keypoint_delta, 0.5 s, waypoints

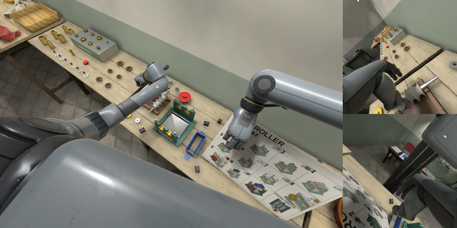R 230 498 178, 0 100 0, -49 0 -87, 27, tips 17 25 123, 25 68 125, 6 69 124, -13 40 67. L -149 649 558, -1 100 1, 81 1 -59, 64, tips 16 -7 124, 27 -87 125, 6 -87 124, -13 -41 66. Base. Head 22 60. Camera 1547, 0 87 50, 100 0 0

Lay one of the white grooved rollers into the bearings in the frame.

R500500500502500505498500497t500500500i500499500m500500500r500500500 L504526500495500501503501497t500497500i500501500m500502500r500500500 B500500500
